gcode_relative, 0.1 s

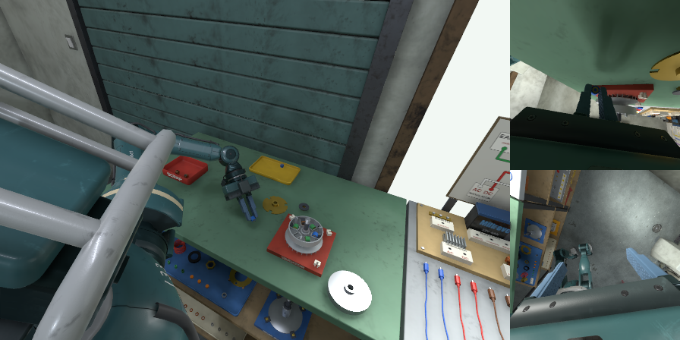R 384 -318 322, 0 0 -100, 0 -100 0, 110. L 315 392 52, 29 -65 -71, 93 36 5, 14. Base. Camera 202 -155 633, 17 80 -58, 98 -18 4

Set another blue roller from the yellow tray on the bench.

T2 G91 G1 X-1.1 Y-1.7 Z-9.4 A-1.5 B0.1 C0.8 S0.0
